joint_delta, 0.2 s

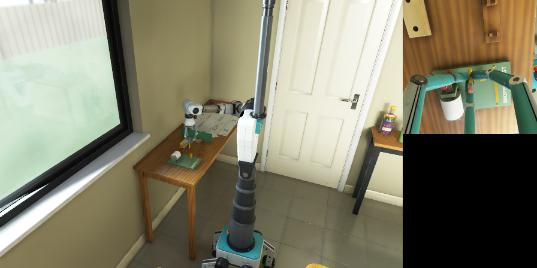R joints 42 57 -46 118 69 -102 -88, 497 -311 927, 0 0 -100, -73 68 0, 2, tips 0 -7 199, 8 3 200, -6 4 200. Torso joints 423. Base. Camera -206 1388 2009, 30 -82 -48, -94 -34 0

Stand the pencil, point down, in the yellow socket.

R491488487543491491549498t500509497i491492496m507494497 B500500500
